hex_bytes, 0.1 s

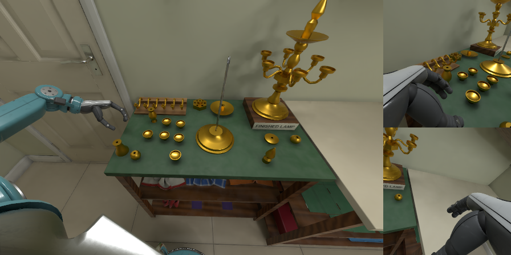R 449 194 93, -9 99 10, 76 0 65, 96, tips 15 -12 123, 21 106 124, 4 106 125. L -299 404 416, 61 71 -36, -51 0 -86, 46, tips 15 -16 125, 24 -77 125, 6 -77 125. Base. Camera 489, 0 72 69, 100 0 0

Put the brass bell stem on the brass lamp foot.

8008008008008008000008008008008008008008008008008238E68067FC80B81185A800800800800800800800800800800800800
